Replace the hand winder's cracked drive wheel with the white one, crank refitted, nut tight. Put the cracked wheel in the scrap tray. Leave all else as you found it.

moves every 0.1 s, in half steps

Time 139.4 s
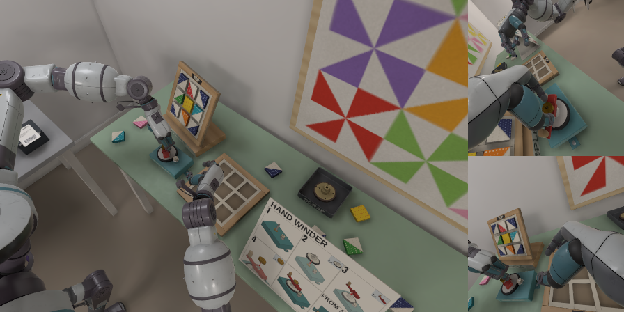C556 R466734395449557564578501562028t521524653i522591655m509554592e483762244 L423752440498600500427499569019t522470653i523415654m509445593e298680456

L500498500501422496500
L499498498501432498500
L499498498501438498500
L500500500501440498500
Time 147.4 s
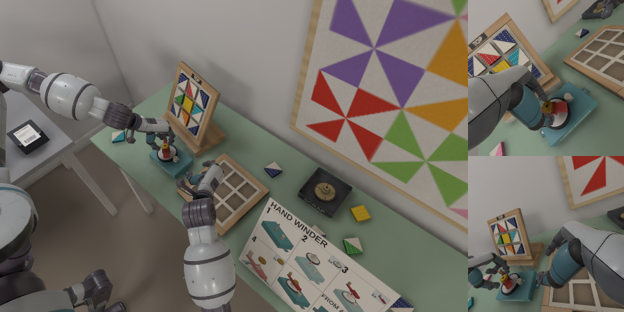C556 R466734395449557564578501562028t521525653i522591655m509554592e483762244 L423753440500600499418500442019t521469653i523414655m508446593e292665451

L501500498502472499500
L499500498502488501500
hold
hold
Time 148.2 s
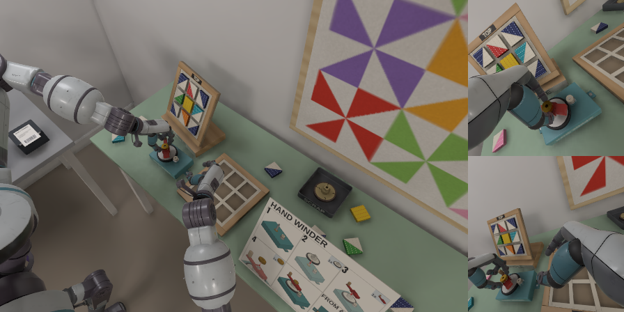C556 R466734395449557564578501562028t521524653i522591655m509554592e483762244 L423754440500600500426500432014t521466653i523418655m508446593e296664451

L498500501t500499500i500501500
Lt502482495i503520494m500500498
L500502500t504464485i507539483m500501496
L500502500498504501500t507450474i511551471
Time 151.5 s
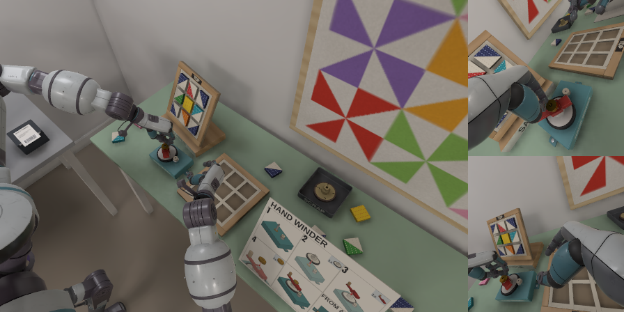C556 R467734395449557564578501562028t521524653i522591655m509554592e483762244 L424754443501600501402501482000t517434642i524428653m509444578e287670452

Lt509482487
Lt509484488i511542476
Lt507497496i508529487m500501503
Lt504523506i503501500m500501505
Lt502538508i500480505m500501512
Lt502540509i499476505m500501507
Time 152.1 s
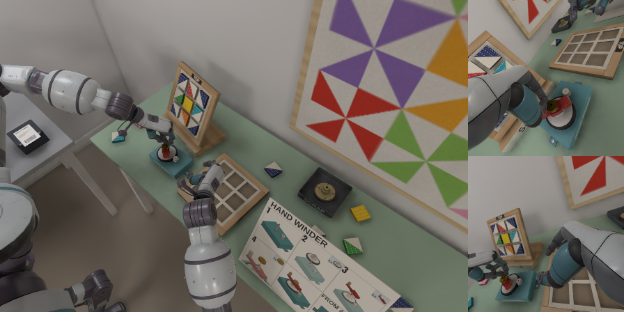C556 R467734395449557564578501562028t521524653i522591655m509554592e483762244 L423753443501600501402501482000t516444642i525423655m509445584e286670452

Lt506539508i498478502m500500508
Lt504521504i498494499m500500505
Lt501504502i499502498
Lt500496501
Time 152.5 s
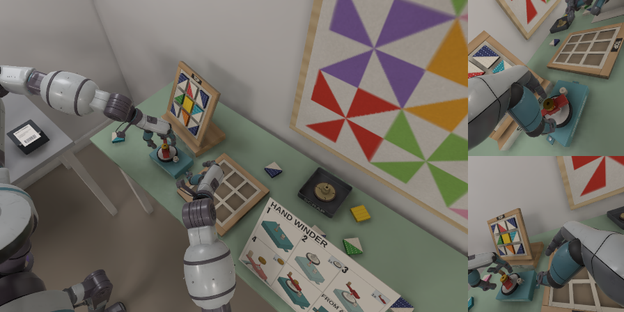C556 R466734395449557564578501562028t521524653i522591655m509554592e483762244 L422754442500600501402500482036t522482652i522406656m509445592e286671451

Lt499494501i500503499
L499496498t500496501
L503486495500502500500
L502472493498506501500
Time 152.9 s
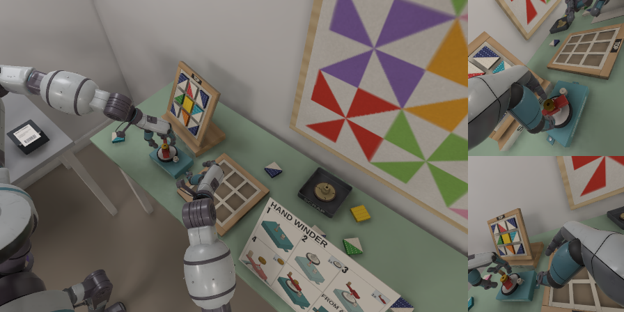C556 R466734395449557564578501562028t521524653i522591655m509554592e483762244 L422753441500600501401501483029t521476653i523408655m509445593e286670451

L494448495498506501500t500499500
L481426499498506501500
L457414503500512500500t500499500i499501499
L435418505500520500500
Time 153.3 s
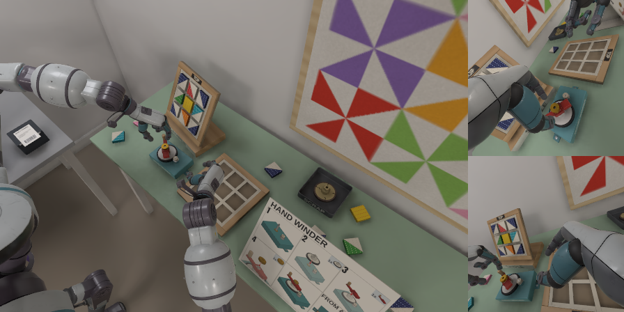C556 R467734395449557564578501562028t521524653i522591655m509554592e483762244 L418739441500600500401500489028t521475653i522409655m509445593e279670449

L425430506500522500500
L430442504499520502500
L451460502499516502500
L471476500499510502500
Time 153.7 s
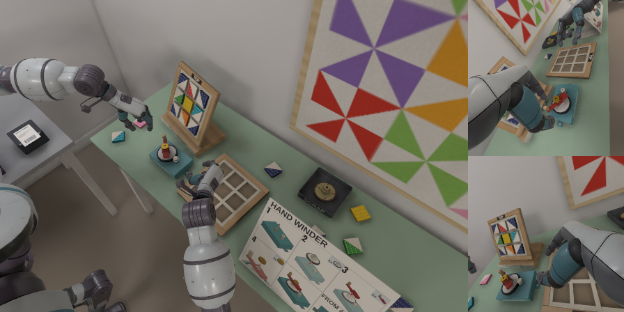C556 R466733395449557564578500562028t521524653i522591655m509554592e483762244 L405726442501600500400501503027t521475653i522410654m509445593e265679447

L486490502
L496496501
hold
hold
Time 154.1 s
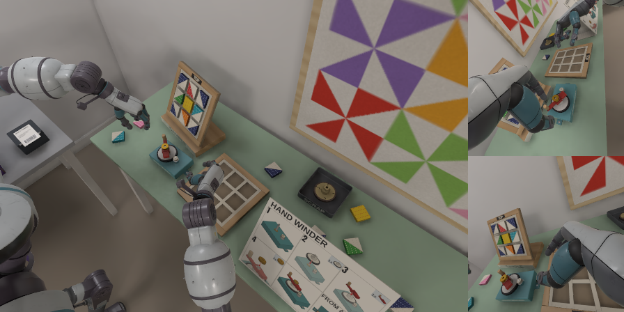C556 R466734395449557564578501562028t521524653i522591655m509554592e483762244 L403725442500600500400500505027t521475653i522410654m509445593e264680447

hold
hold
hold
hold
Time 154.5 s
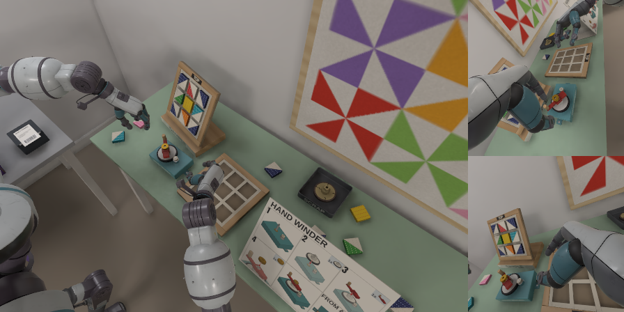C556 R466734395449557564578501562028t521524653i522591655m509554592e483762244 L403725442500600500400500505027t521475653i522410654m509445593e264680447

hold
hold
hold
hold
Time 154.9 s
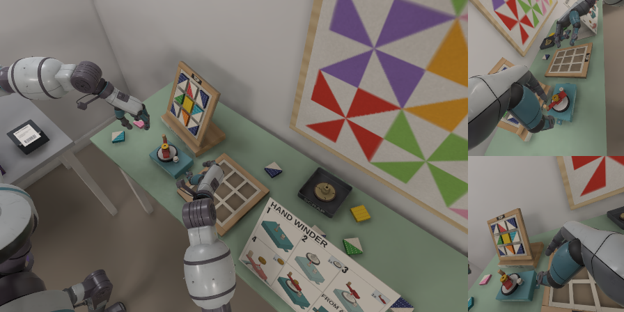C556 R466734395449557564578501562028t521525653i522591655m509554592e483762244 L403725442500600500400500505027t521475653i522410654m509445593e264680447

done
